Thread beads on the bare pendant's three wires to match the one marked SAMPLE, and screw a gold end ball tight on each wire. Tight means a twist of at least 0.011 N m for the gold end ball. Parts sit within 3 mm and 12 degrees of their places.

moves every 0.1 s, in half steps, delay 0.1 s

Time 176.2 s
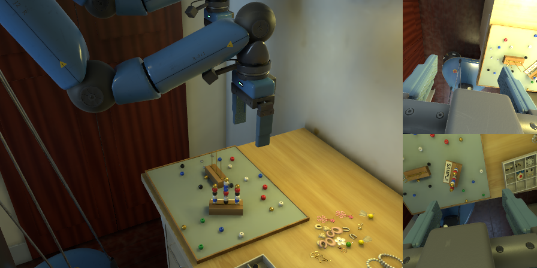C531 R521605423500600500537500407094e446570411 L508597526500600500537500407094e430552515

hold
B502500500
B508502500
B516503500
B521504500
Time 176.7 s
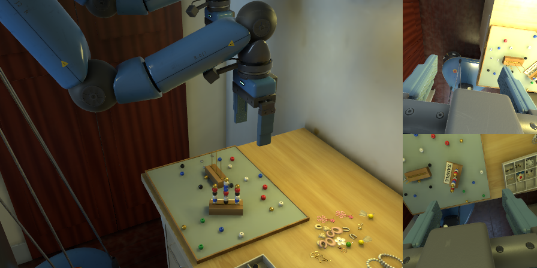C531 R523604424500600500537500407094e447570412 L510597527501600500537500407094e431552516

B522504500
B520504500
B516503500
L494494496 B508502500
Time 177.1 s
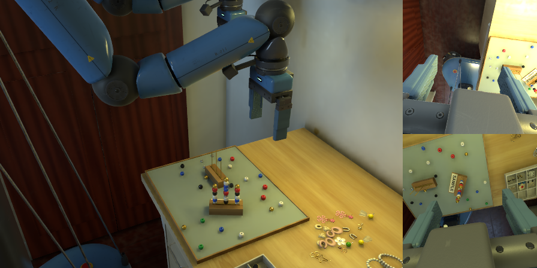C531 R532605430500600500537500407094e455570417 L519598533500600500537500407094e439552521

hold
hold
hold
hold
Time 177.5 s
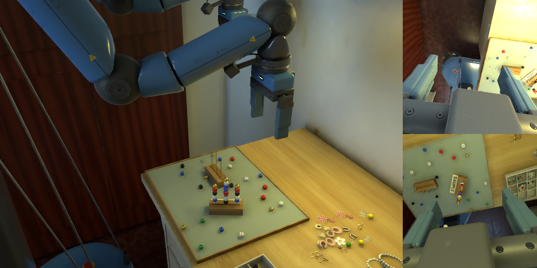C531 R532604430500600500537500407094e457570418 L519597533500600500537500407094e441552522

R504502502
hold
hold
hold
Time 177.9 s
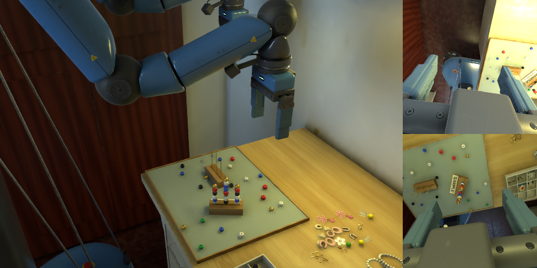C531 R533605430500600500537500407094e457570418 L520598534500600500537500407094e441552522

hold
hold
R500504500 L500504500
R502518500e500518500 L502518502e500518500
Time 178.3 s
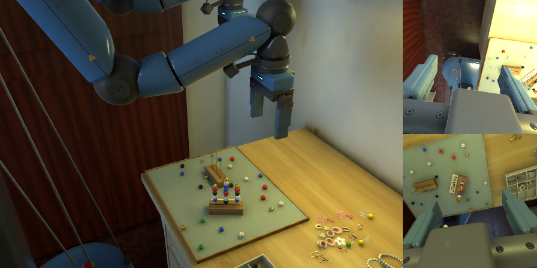C531 R532605430500600500537500407094e457570418 L519597533500600500537500407094e441552522

R502532500e500534500 L500534500e500534500
R500542500e500542500 L500544500e500542500
R500550500e498542500 L500550500e500542500
R498548500e498542500 L498546500e500542500
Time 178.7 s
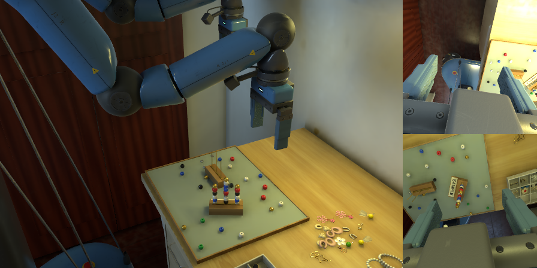C531 R532613430500600500537500407094e457576418 L519606533500600500537500407094e441558522

R498542500e498540500 L498540500e500540500
R498538500e500540500 L500538500e500538500
R500536500e500540500 L500536500e500540500
R500538500e500540500 L500538500e500540500
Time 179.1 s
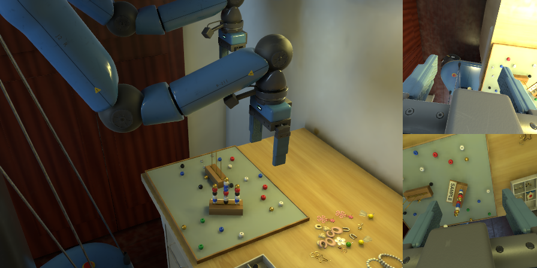C531 R532623430500600500537500407094e456585418 L519615533500600500537500407094e441567522

R500540500e500540500 L500540500e500540500
R500538500e500540500 L500540500e500540500
R500530500e502540500 L498532500e500540500
R498518500e504530500 L498518500e502530500
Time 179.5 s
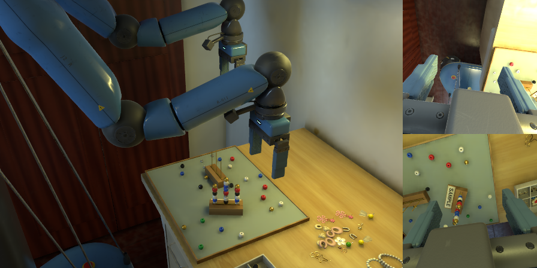C531 R532631430500600500537500407094e456594418 L519624533500600500537500407094e441576522

L500504500
hold
hold
hold
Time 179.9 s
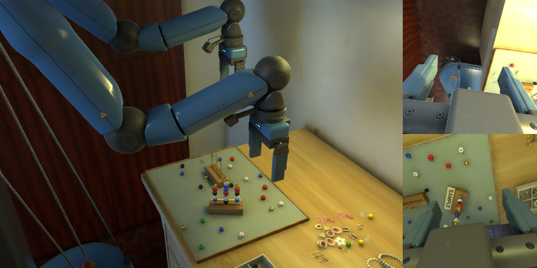C531 R532633430500600500537500407094e457598418 L519625533500600500537500407094e441579522

hold
R500500510500484500460 L498500504
R499500522500470500460 L496500508
R495502538500466500460 L493500514
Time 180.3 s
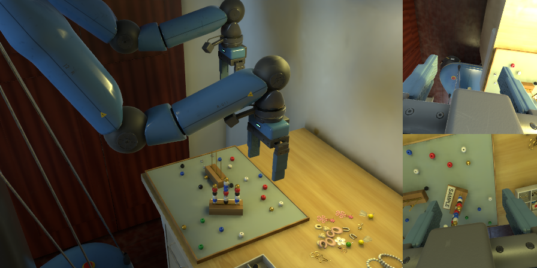C531 R532633431500600500544500410094e457598418 L519625534500600500537500407094e441580522

R490502554500464500500 L491500522
R484504565500464500500 L487500530
R477506569500464500460 L485500535
R473510571500464500460 L482500541
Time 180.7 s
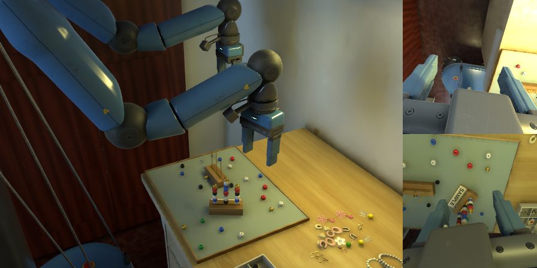C531 R529634444500600500567500426060e456598422 L517625539500600500537500407094e440581524

R469514569502464500466 L482500543
R466516567502466500500 L482500543
R464516565500466500500 L482498543
R464520563500464500500 L482498543
